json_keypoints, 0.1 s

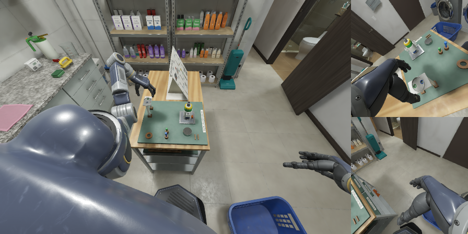R 436 -261 300, 17 57 -80, 79 -57 -23, 96, tips 15 -12 123, 21 106 124, 4 106 125, -13 107 122, -28 104 102. L 480 501 208, -1 0 -100, -50 87 0, 79, tips 15 0 125, 24 -94 126, 6 -94 126, -10 -40 66, -22 -39 59. Head 32 53. Camera 102 34 728, 50 32 -80, 53 -85 -1
{"right": {"points": [415.0, -329.8, 396.7, 389.8, -228.6, 313.7, 481.4, -294.4, 286.7], "thumb": [14.9, -12.0, 123.1], "index": [21.1, 105.6, 124.2], "middle": [3.9, 106.3, 125.3], "ring": [-12.5, 106.7, 121.6], "little": [-28.2, 104.4, 102.2]}, "left": {"points": [480.9, 500.6, 327.6, 455.5, 543.4, 207.8, 505.0, 458.1, 207.5], "thumb": [15.2, 0.0, 124.7], "index": [23.7, -93.7, 125.6], "middle": [5.9, -93.7, 125.5], "ring": [-9.9, -40.0, 65.8], "little": [-21.5, -38.8, 59.5]}, "head": [0.558, 0.929]}

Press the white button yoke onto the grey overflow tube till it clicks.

{"right": {"points": [415.3, -330.2, 396.5, 390.1, -229.0, 313.5, 481.7, -294.8, 286.4]}, "left": {"points": [480.1, 501.6, 318.5, 454.6, 544.9, 198.9, 504.0, 459.6, 198.1], "thumb": [15.6, 0.3, 124.8], "index": [23.6, -93.9, 125.6], "middle": [5.8, -93.6, 125.6], "ring": [-9.9, -40.0, 65.6], "little": [-21.3, -38.7, 59.5]}}
